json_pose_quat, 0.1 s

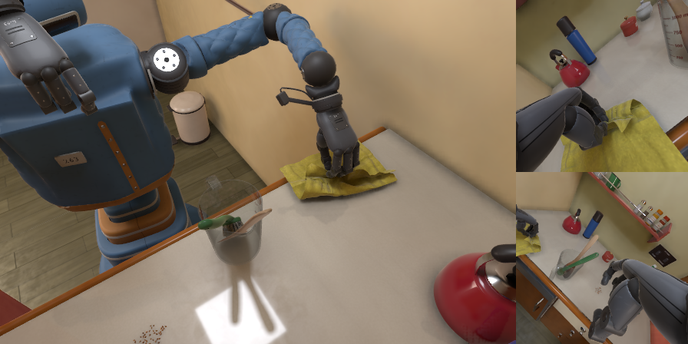R 409 80 315, 0 0 -100, 94 35 0, 28, tips 17 16 108, 27 77 109, 6 44 75, -13 40 66. L 477 518 49, 3 -4 -100, -99 -10 -2, 0, tips 18 -46 117, 25 -59 123, 6 -60 122, -14 -61 121. Camera 897 199 602, -64 22 -74, 38 92 -5
{"right": {"position": [0.409, 0.080, 0.315], "rotation": [0.002, 0.571, 0.821, 0.000], "gripper": 0.028, "thumb": [0.017, 0.016, 0.108], "index": [0.027, 0.077, 0.109], "middle": [0.006, 0.044, 0.075], "ring": [-0.013, 0.040, 0.066]}, "left": {"position": [0.477, 0.518, 0.049], "rotation": [0.006, 0.741, -0.672, 0.024], "gripper": 0.000, "thumb": [0.018, -0.046, 0.117], "index": [0.025, -0.059, 0.123], "middle": [0.006, -0.060, 0.122], "ring": [-0.014, -0.061, 0.121]}}

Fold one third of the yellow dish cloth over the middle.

{"right": {"middle": [0.006, 0.044, 0.074], "ring": [-0.013, 0.041, 0.066]}, "left": {"position": [0.466, 0.540, 0.048], "rotation": [0.009, 0.739, -0.673, 0.025], "gripper": 0.004, "thumb": [0.017, -0.037, 0.122], "index": [0.025, -0.058, 0.124], "middle": [0.006, -0.060, 0.124], "ring": [-0.013, -0.057, 0.121]}}
